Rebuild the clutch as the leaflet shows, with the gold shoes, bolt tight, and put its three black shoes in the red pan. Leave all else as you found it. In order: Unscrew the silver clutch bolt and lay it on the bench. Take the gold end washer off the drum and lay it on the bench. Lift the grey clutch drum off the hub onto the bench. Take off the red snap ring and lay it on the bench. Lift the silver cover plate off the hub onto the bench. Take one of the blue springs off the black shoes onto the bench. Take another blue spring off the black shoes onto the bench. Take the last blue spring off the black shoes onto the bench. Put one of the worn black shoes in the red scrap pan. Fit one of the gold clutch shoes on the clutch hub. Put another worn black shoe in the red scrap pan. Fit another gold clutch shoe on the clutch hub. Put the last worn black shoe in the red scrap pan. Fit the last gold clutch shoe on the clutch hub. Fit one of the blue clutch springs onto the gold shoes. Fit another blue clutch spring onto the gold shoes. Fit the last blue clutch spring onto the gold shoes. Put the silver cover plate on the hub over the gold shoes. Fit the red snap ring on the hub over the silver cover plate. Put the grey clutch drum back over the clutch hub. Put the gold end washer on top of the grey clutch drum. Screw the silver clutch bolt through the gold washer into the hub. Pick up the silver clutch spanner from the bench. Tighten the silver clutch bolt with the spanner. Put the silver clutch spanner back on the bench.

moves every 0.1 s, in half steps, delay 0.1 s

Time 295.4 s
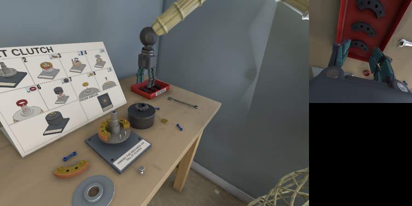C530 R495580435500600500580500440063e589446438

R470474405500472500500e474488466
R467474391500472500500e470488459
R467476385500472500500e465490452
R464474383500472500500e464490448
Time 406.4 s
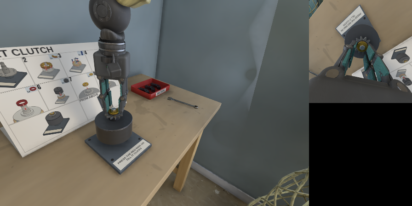C530 R475561342500600500400500503030e568426329

R518468516
R532482530500496500514
R546502545500482500500
R558516558500468500500
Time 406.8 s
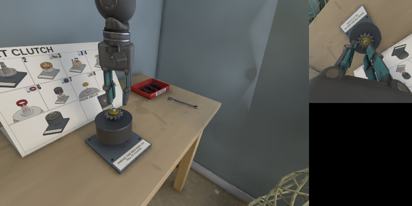C530 R479555346499600500400499502030e571421331

R568528571500464500500
R578532577501464499500
R583536581501466499500
R581536580500466500500e515482593
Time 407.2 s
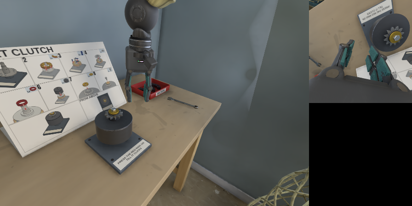C530 R491560358499600500402499481044e575415345

R583536581499466499500
R583534581500466497500
R583536581501466499500
R581536580501466499500
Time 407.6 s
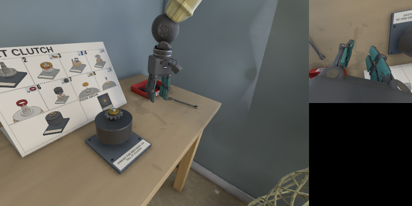C530 R511569378500600499412499453044e579412366

R583536581501466499500
R581534583500466500500
R583534581500466500500
R581534577501466499500
